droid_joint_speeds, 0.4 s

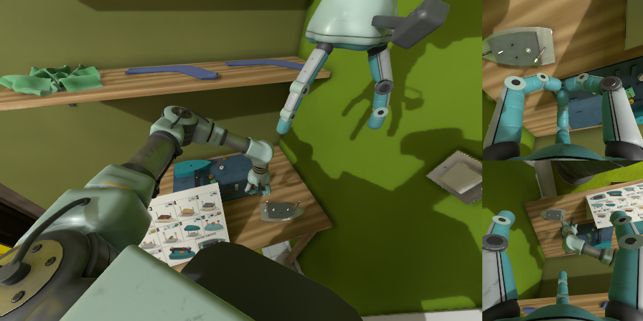R joints 160 -2 -133 83 -43 98 108, 383 24 619, 0 0 -100, 0 100 0, 142, tips 0 -82 147, 71 41 147, -71 41 147. L joints 87 27 -114 91 108 -76 48, 513 147 139, 0 0 -100, -78 62 0, 6, tips 0 11 133, 10 -5 132, -9 -5 132. Torso joints 462. Base. Camera 101 36 746, 65 30 -70, 42 -91 0

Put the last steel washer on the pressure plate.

[0.00, 0.00, 0.00, 0.00, 0.00, 0.00, 0.00, 0.00, 0.000, 0.000, 0.000, 0.000, 0.000, 0.000, 0.000, 0.000, 0.000, 0.01, -0.11, 0.06, -0.02, 0.04, -0.08, -0.26, 1.00, 0.000, 0.000, 0.000, 0.000, 0.000, 0.000, 0.000, 0.000, 0.000, 0.000, 0.000, 0.000, 0.000]
